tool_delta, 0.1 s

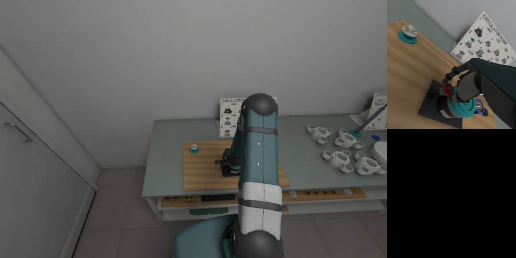R 203 870 541, 0 100 0, 14 0 99, 4, tips -1 33 124, 31 59 126, 6 43 71. Camera 1739, 0 73 68, 100 0 0

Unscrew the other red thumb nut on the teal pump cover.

R500500500500500500510t508492500i492508500m500500500
